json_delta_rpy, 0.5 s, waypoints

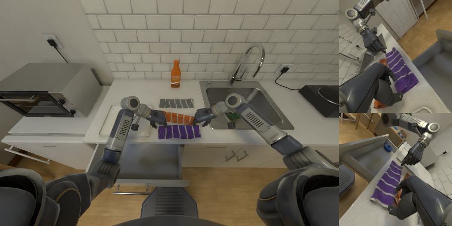R 467 -176 970, 8 4 -100, 1 100 4, 22, tips 15 21 124, 16 73 126, 7 44 74, -10 40 66, -22 39 59. L 461 56 961, 8 -4 -100, 1 100 -4, 20, tips 15 -22 124, 15 -71 125, 6 -44 74, -10 -40 66, -21 -39 60. Base. Head 0 52. Camera 109 -1 1540, 62 0 -78, 0 -100 0

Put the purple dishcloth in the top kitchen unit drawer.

{"right": {"position": {"x": -3.9, "y": -4.0, "z": -13.3}, "rotation": {"roll": -0.1, "pitch": 0.0, "yaw": 0.0}, "grip": 0.24, "thumb": {"thumb_x": 0.0, "thumb_y": 0.3, "thumb_z": 0.1}, "index": {"index_x": -0.3, "index_y": 0.1, "index_z": -0.1}, "middle": {"middle_x": 0.0, "middle_y": 0.0, "middle_z": 0.1}, "ring": {"ring_x": -0.2, "ring_y": 0.8, "ring_z": -1.5}, "little": {"little_x": 0.2, "little_y": 0.0, "little_z": 0.1}}, "left": {"position": {"x": 0.9, "y": -2.2, "z": -3.9}, "grip": 0.22, "thumb": {"thumb_x": 0.0, "thumb_y": 0.7, "thumb_z": 0.1}, "index": {"index_x": 0.3, "index_y": 0.1, "index_z": 0.4}, "middle": {"middle_x": 0.0, "middle_y": 0.0, "middle_z": 0.2}, "ring": {"ring_x": -0.1, "ring_y": 0.2, "ring_z": -0.4}, "little": {"little_x": -0.3, "little_y": 0.0, "little_z": 0.2}}, "base": {"forward": -0.3, "left": 0.1, "turn_left": 0.0}, "head": {"pan": 0.2, "tilt": -0.2}}
